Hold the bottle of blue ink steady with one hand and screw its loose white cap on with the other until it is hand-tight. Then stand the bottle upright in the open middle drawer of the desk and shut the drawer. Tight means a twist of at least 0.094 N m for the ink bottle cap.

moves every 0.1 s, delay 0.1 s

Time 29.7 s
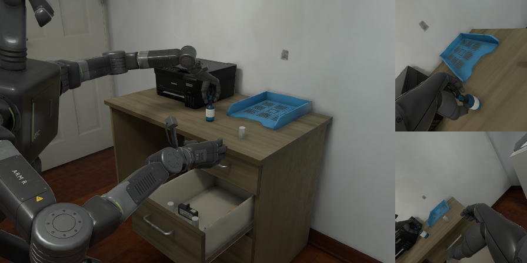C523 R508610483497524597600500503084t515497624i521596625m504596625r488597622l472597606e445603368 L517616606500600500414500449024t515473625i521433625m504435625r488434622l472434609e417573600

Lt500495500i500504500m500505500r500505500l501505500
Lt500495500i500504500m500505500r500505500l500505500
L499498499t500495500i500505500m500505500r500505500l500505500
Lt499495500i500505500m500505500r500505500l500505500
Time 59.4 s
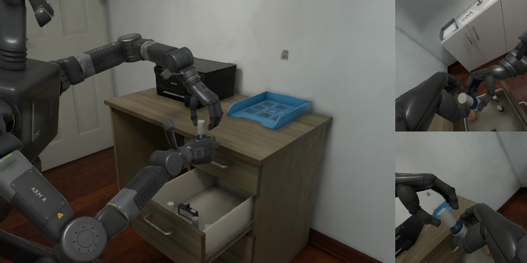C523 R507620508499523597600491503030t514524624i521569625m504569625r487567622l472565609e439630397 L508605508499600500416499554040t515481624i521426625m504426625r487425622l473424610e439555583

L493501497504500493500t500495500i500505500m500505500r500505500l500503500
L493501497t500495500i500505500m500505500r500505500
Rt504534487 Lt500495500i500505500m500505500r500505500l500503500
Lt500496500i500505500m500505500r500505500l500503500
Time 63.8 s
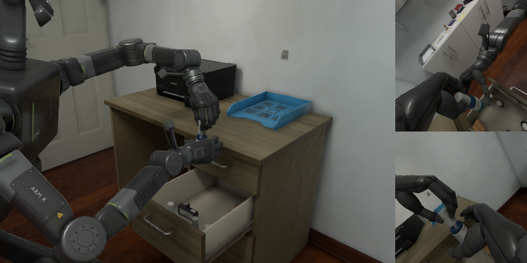C523 R507620508499523597600491503080t515499624i521594626m504594626r487594622l473595607e439630397 L506606508505600503451499587017t514470624i522438625m504437625r487442622l472440610e439559583

hold
hold
hold
hold
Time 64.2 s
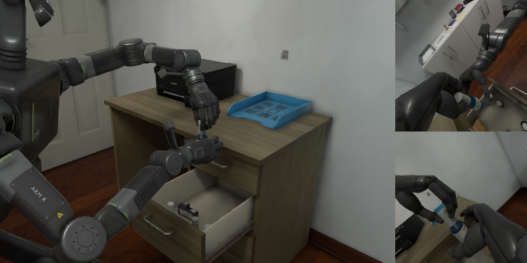C523 R507620508499523597600491503080t515499624i521594626m504594626r487594622l473595607e439630397 L506606508505600503451499587017t514470624i522439625m504437625r487442622l472440610e439559583

R499498495
R499496490
R499494480
R499492470 Lt502488497m500506498
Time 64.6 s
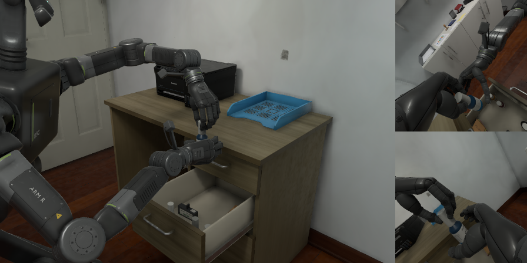C523 R507619505499523597600491503080t515499624i521594626m504594626r487594622l473595607e439629394 L506606508505600503451499587017t514470624i522439625m504437625r487442622l472440610e439559583

R498490460501503500500
R497488451501506500500 L500499501500499500500
R494487443500511500500 L502501507499493500500
R493486436500515499500e460516474 L506505516499486501500
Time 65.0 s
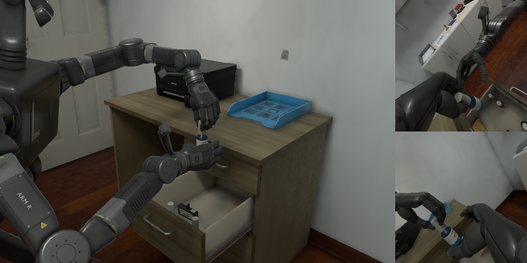C523 R506615486507523597599491495080t515499624i521594626m504594626r487594622l473595607e432629381 L507606509504600503448500586017t515470624i521438625m504437625r487442622l472440610e439559584

R491486433500517500500e452522483 L508517521498481502500
R491486432500517500500e453519485 L508531522498479502500
R492486434500517500500e456516490 L505549516499482501500
R493487438500516500500e462511492 L502560507499487500500
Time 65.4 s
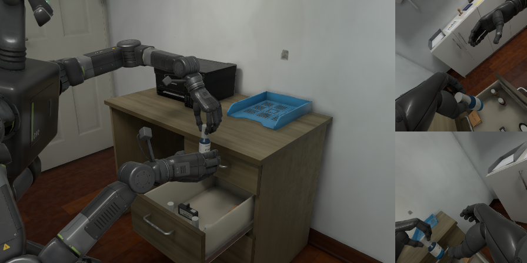C523 R504610460529523593596491472080t515499624i521594626m504594626r487594622l473595607e414636374 L510618517501600501428500569017t515470624i521438625m504437625r487442622l472440610e436562587

R495490451500513500500e471506493 L500568502499491500500t502487496
R497493467500509499500e482502493 L499569500499493500500t502485495i499508497m501507497
R498496484501505500500e492501497 L499567500500493500500t502487496m501506497
R499498494501502500500 L499562500500494500500t501488497i499507498
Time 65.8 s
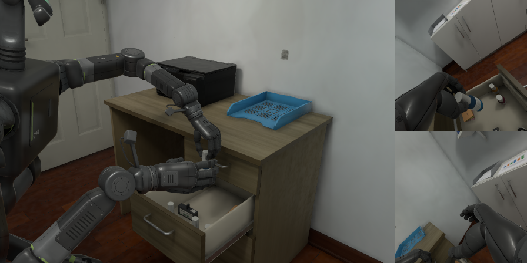C523 R503607445542523588591491459080t515499624i521594626m504594626r487594622l473595607e405637371 L510645517500600500420500561017t516470624i521438625m504438625r487442622l472440610e438573585

L500546500500495500500t501486496i499508497
L499530500500497500500t501488497i499507498
L500513500m500505498
L499504500
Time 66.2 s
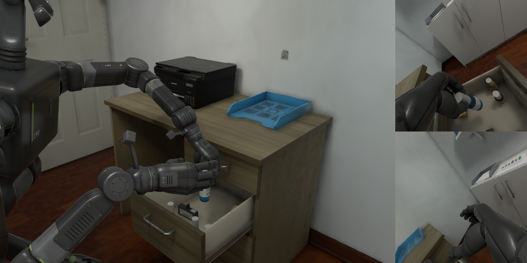C523 R503607444542523588591491459080t515499624i521594626m504594626r487594622l473595607e405638371 L510660517500600500418500557017t516470624i521438625m504438624r487442622l472440610e440580583

hold
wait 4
L500498500
hold
hold
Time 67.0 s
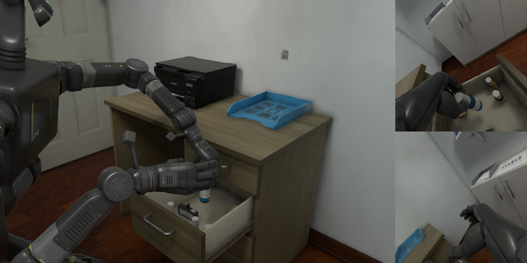C523 R503607445542522588591491459080t515499624i521594626m504594626r487594622l473595607e405638372 L510660517500600500418500557017t516470624i521438625m504438624r487442622l472440610e440580583

L499498500
hold
hold
hold
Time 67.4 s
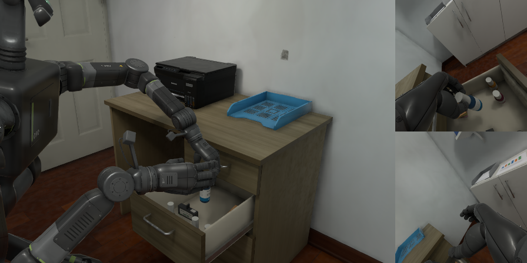C523 R503607445542522588591491459080t515499624i521594626m504594626r487594622l473595607e405638372 L510660517500600500418500557017t516470624i521438625m504438624r487442622l472440610e440580583

L499505500e502500498
L499514500499499500500t500488497e503505496
L499527500
L499539500499500499500
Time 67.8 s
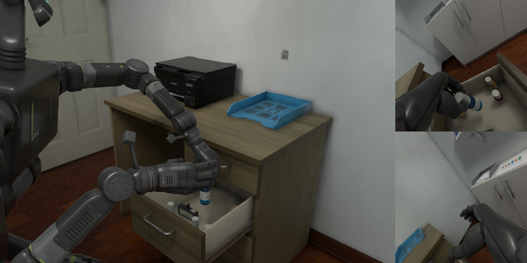C523 R503607444542522588591491459080t515499624i521594626m504594626r487594622l473595607e405638372 L510665517500600499417500556017t516470624i521438625m504438625r487442622l472440610e441582581

L499547500
L499550500499500499500
L499547500
L498543500499500499500
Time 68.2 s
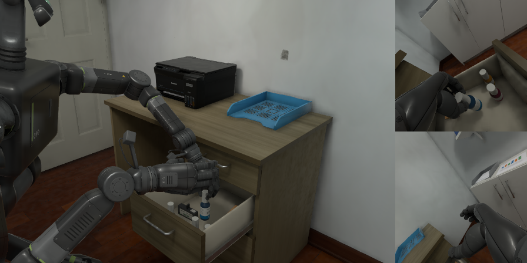C523 R503607445542523588591491459080t515499624i521594626m504594626r487594622l473595607e405638372 L510685517500600498417502556017t515470624i521438625m504438625r487442622l472440610e442594576

L499532500499500499500t500486496e504517486
L499524500t500488497
L500515499
L499512500
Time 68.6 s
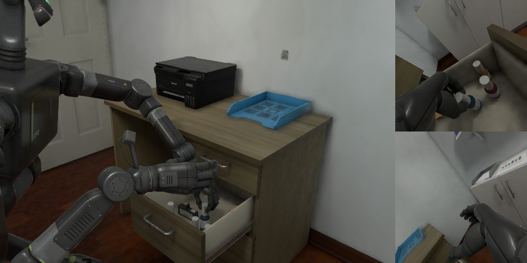C523 R503607444542522588591491459080t515499624i521594626m504594626r487594622l473595607e405638371 L510696517501600497418503556017t515470624i521438625m504438625r487442622l472440610e443600572

L500507500
L499504501
L498503501t500486496
L498503501t501484495i499509497m501506498
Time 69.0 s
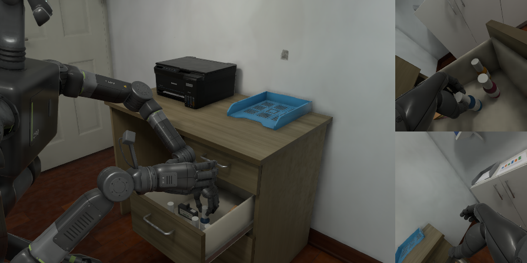C523 R503607444542522588591491459080t515499624i521594626m504594626r487594622l473595607e405637372 L510698517502600497417503556017t515470624i521438625m504438624r487442622l472440610e443601571

Lt501483494i499510497
Lt501482494m501507498
hold
Lt500491498i499505499m501504499
Lt500500501i500500499m500501500
Lt500501500i500499500m500499500r500499500l500499500
Lt500501500i500498500m500498500r500498500l500498500
R499498500 Lt500501499i500498500m500497499r500497500l500497500
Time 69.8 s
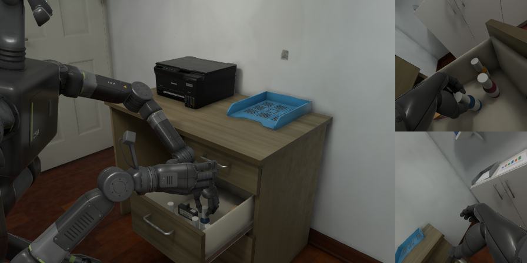C523 R503607444542522588591491459080t515499624i521594626m504594626r487594622l473595607e405638372 L510698517501600497417503556020t515472625i521437625m504436625r487442622l472440610e443601570

Lt500502500i500497500m500497500r500496500l500496500
Lt500508500i500491500m500491500r500487500l500489500
Lt500509500i500490500m500492501r500489500l501488500
Li500493500r500489500l501490500
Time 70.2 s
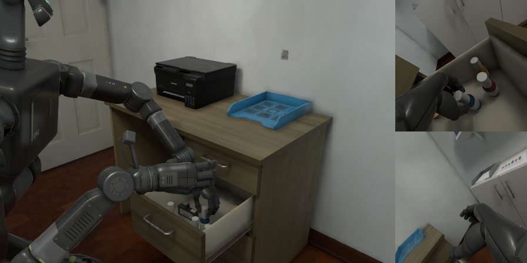C523 R503607444542522588591491459080t515499624i521594626m504594626r487594622l473595607e405637371 L510699517501600497417503556035t515478624i521428625m504428625r487431622l472429610e443601570

Lt500503500l500494499
Lm500499500
hold
hold
hold
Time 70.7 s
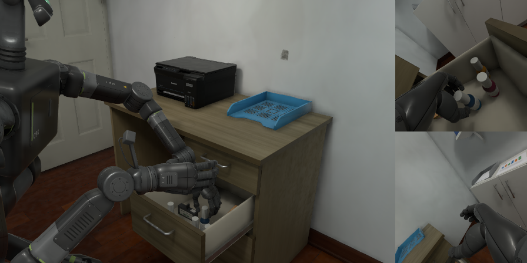C523 R503607444542522588591491459080t515499624i521594626m504594626r487594622l473595607e405637371 L510699517501600497417503556040t515481624i522426625m504426625r487425622l472423609e443601570

L500498500
L500497500
L499491500
L498483500
L499472500
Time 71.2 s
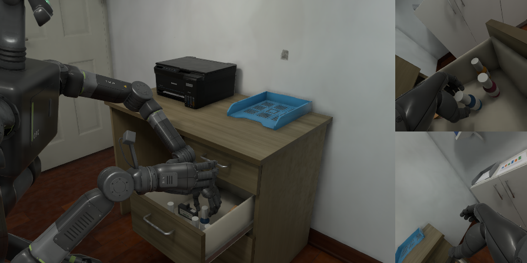C523 R503607444542522588591491459080t515499624i521594626m504594626r487594622l473595607e405637371 L510695517501600497418503556040t515481624i522426625m504426625r487425622l472423609e443600572

L499463500
L499453498
L497446496500499499500e495472518
L493450487499497497500e491486516
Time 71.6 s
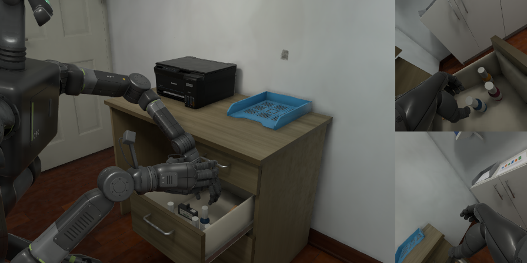C523 R503607444542522588591491459080t515499624i521594626m504594626r487594622l473595607e405637371 L510679517502600497417503556040t515481624i522426625m504426625r487425622l472423609e441591579

L488462476499493494500e486509511
L483476465499490491500e485531503
L480486454498486487500e485549491
L477493446497483484500e489558477
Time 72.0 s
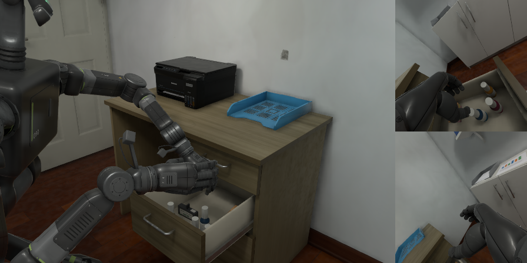C523 R503607444542522588591491459080t515499624i521594626m504594626r487594622l473595607e405638371 L505667504514599496412514545040t515481624i522426625m504426625r487425622l472423609e435600581

L473497439497481482500
L472496435497480481500
L470498431497479480500e497559432
L469501432497478480500e495554421
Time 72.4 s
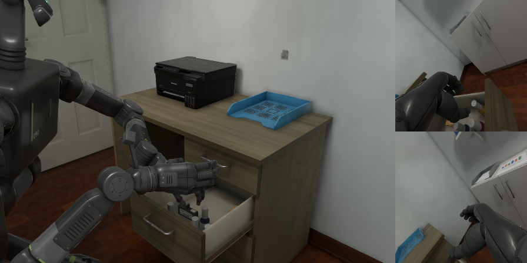C523 R503607444542522588591491459080t515499624i521594626m504594626r487594622l473595607e405638371 L496665480539592499410538519040t515481624i522426625m504426625r487425622l472423609e433624562

L467511437497478479500e487548416
L467523446497478479500e477541416
L472536461497481481500e472531429
L480545476498486485500e473521444
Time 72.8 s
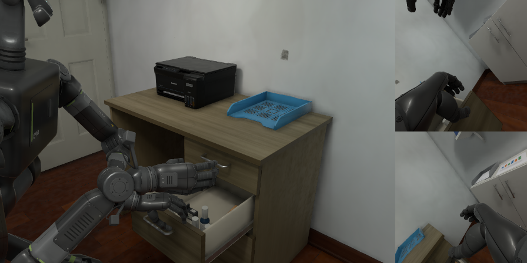C523 R503607444542522588591491459080t515499624i521594626m504594626r487594622l473595607e405638372 L484673459561579509422562491040t515481624i522426625m504426625r487425622l472423609e425640531

L491550492499492492500e479512465
L500550501e486507478
L504541506
L503528505500500500500
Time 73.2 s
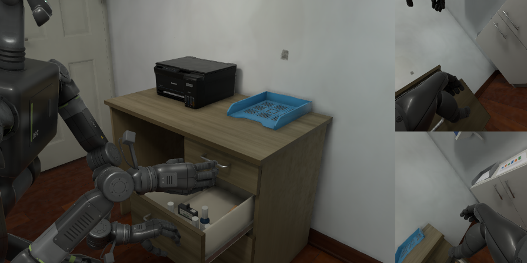C523 R503607444542522588591491459080t515499624i521594626m504594626r487594622l473595607e406638372 L483692458566574514427567485040t515481624i522426625m504426625r487425622l472423609e419644520

L501513502
hold
hold
hold
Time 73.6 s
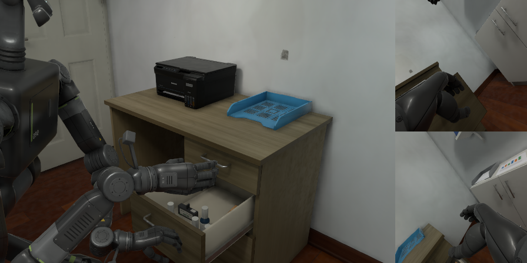C523 R503607444542522588591491459080t515499624i521594626m504594626r487594622l473595607e406638372 L484695458566574513427567485040t515481624i522426625m504426625r487425622l472423609e418644518

hold
hold
hold
L500500502
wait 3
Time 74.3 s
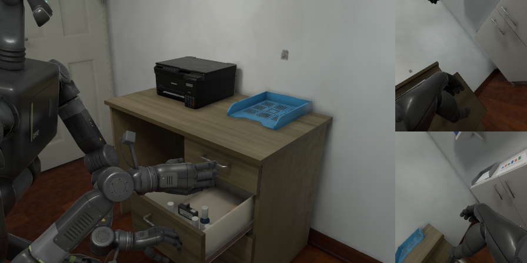C523 R503607444542522588591491459080t515499624i521594626m504594626r487594622l473595607e406638372 L484696458566574514427567485040t515481624i522426625m504426625r487425622l472423609e418644519

L501499503t500495500i499504500m500504500r500505500l500505500
L504499505m500505500
L509498510i500504500
L512498513t500495499m500501500
L515499517t500499500
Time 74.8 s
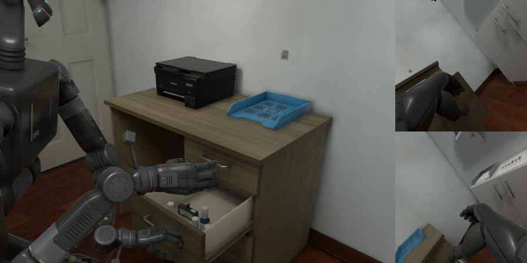C523 R503607444542522588591491459080t515499624i521594626m504594626r487594622l473595607e406638372 L487696462566574514427567485030t515476624i521430625m504430625r487430622l472428609e419644521

L516499519t500495499i500502500m500501500
L521498523t500501500i500501500m500501500
L527499530e513492520
L536501540i500499500r499495501
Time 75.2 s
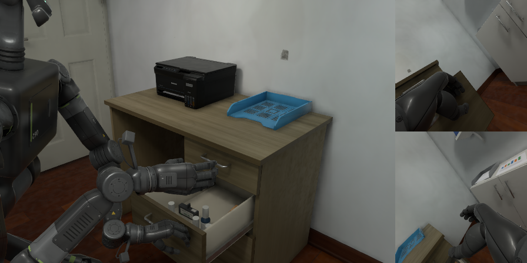C523 R503606444542522588591491459080t515499624i521594626m504594626r487594622l473595607e405638371 L493695468566574513428567485028t515474624i521432625m504431625r488435621l474433608e422642526

L539501543r499494501l498495501
R500500501 L540501544r498493502l498494501
L540500544r498492502l497494501
R499499500 L540500544l497493501
